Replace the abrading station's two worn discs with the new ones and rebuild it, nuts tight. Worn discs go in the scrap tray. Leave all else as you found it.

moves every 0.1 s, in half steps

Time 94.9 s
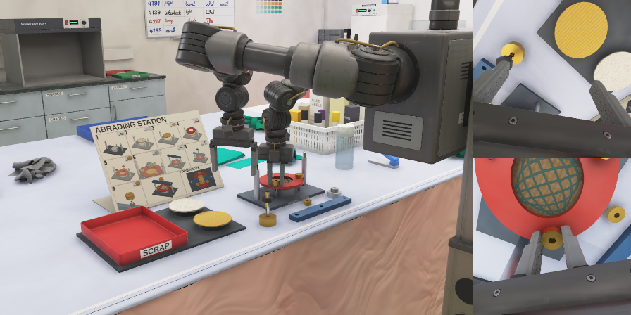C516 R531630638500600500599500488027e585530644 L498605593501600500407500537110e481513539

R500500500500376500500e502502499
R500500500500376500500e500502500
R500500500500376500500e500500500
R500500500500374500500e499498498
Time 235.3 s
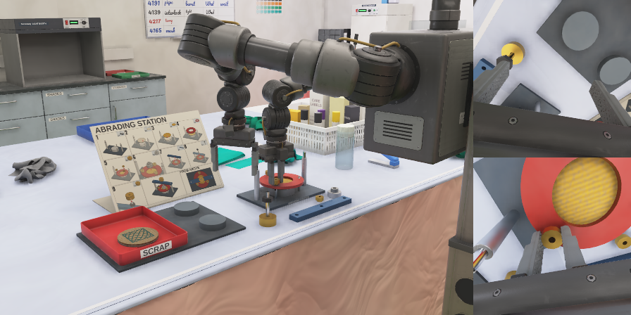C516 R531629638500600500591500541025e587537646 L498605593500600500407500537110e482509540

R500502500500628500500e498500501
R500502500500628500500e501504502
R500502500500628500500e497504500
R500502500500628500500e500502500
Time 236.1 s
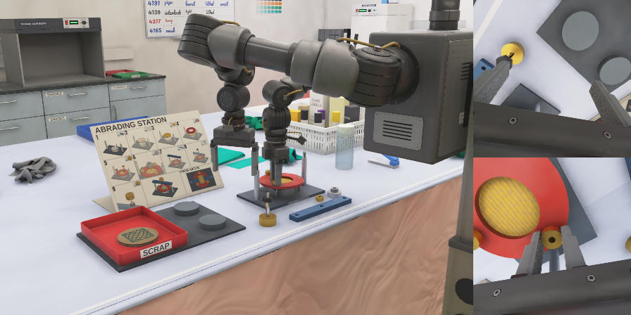C516 R531629638500600500521500402025e587537646 L498605593500600500407500537110e482509540

R500502500500630500500e499502498
R500502500500622500500
R500502500500578500500
R500502500500532500512
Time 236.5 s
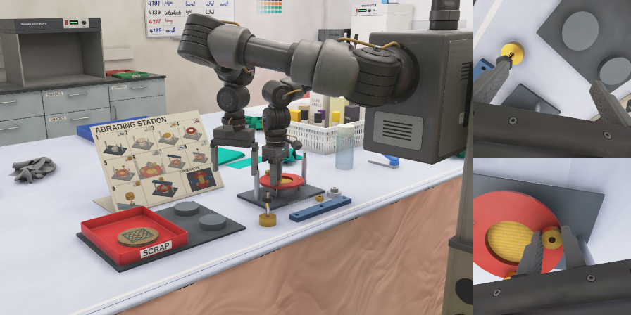C516 R531629638500600500450500414025e587539646 L498606593500600500407500537110e482509540

hold
hold
hold
R500500500500490500500
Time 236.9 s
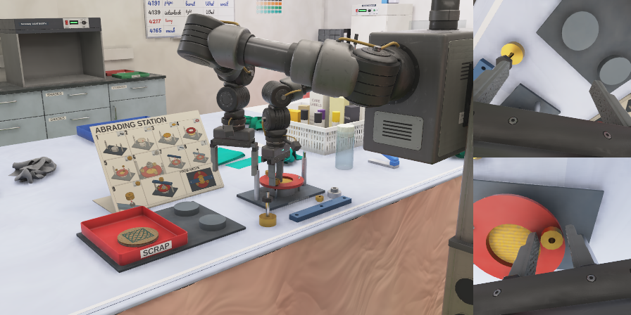C516 R531630638500600500444500417037e587539646 L498606593500600500407500537110e482509540

R500500500498450501500e496484501
R500498500500406500500
R500498500500380500500
R500500497500376500500
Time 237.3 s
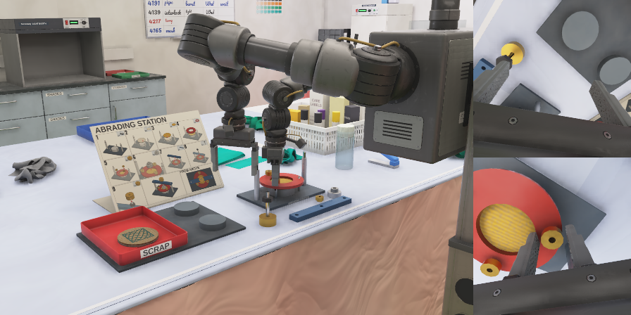C516 R531630638500600500494500400037e587536646 L498606593500600500407500537110e482509541

R500500500500376500500e491464492
R500498500500376500500
R501498502500376500500e495476494
R502498499500374500500e497494500
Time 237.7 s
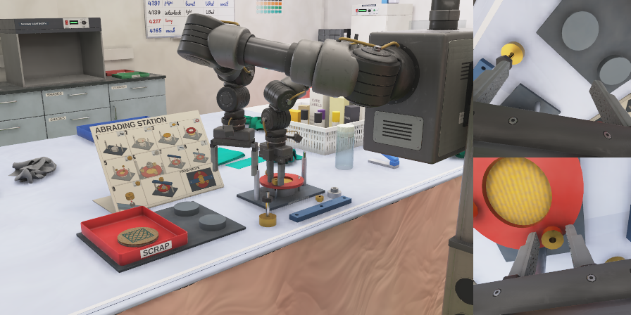C516 R531630638500600500572500431037e585529644 L498606593500600500407500537110e482509540

R501500502500374500500e498504501
R501500502500374500500e498502501
R500500500500376500500e499500498
R499498498500376500500e498498497
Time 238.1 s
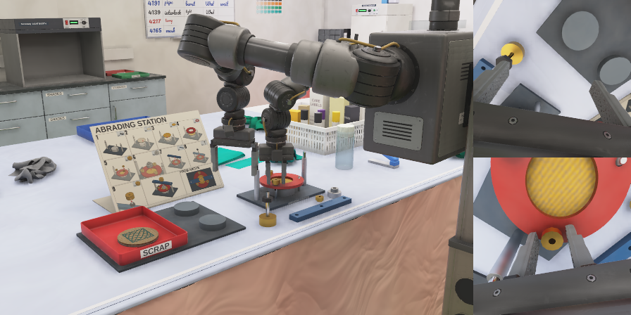C516 R531630638500600500599500512037e585530644 L498606593500600500407500537110e482509540

R500498500500376500500e499498498
R500500500500376500500e499500498
R500500500500374500500e500502500
R500500500500374500500e503504500
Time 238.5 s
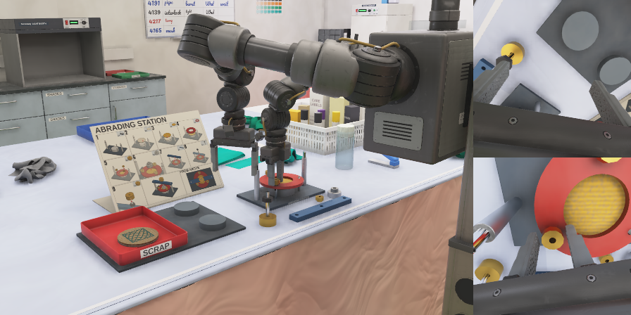C516 R531629638501600500555499584037e585530643 L498606593500600500407500537110e482509540

R501500502500376500500e501500502
R501500502500376500500e498498501
R502500499500376500500e501500502
R500498500498374501500e501498504
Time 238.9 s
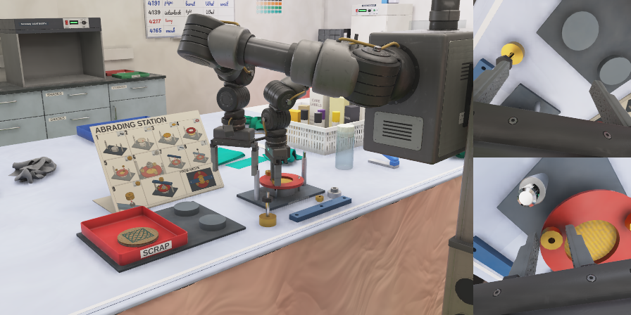C516 R531629638500600501471499596037e585529644 L498605593500600500407500537110e482509540

R500500500500376500500e501500502
R500500500500374500500e500498500
R500500497500374500500e498498501
R500496500500382500500
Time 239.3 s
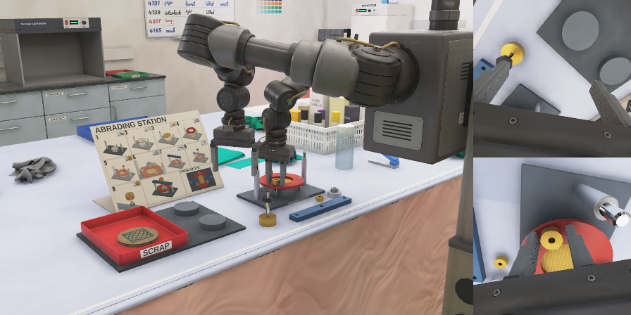C516 R531630638500600501413499549037e585529644 L498606593500600500407500537110e482509540

R502500499500424500500
R500500500500468500500
hold
hold
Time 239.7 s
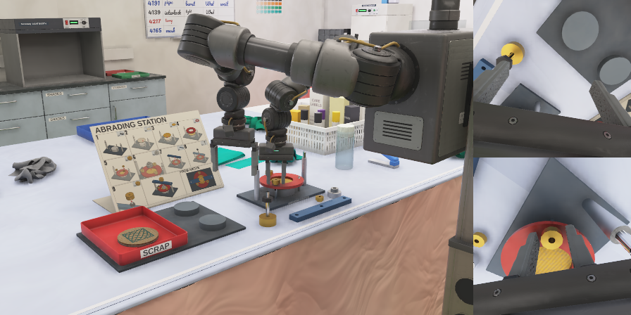C516 R531629638500600500400499506037e585527643 L498605593500600500407500537110e482509540

hold
R500500500500500500477
hold
hold
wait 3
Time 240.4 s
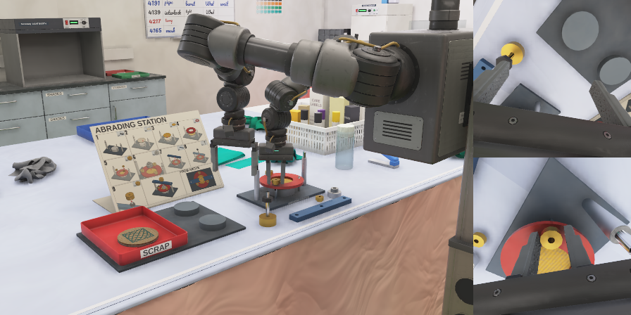C516 R531629638500600500400500506033e585527643 L498606593500600500407500537110e482509540

hold
hold
R500498500500526500500
R500500500500574500500
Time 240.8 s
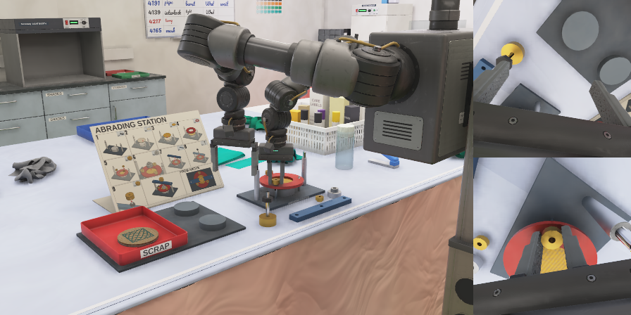C516 R531629638500600500402500518027e585528643 L498606593500600500407500537110e482509540

R500500500498612501500
R500500500498626501500
R500500500498628501500
R500500500500628500500
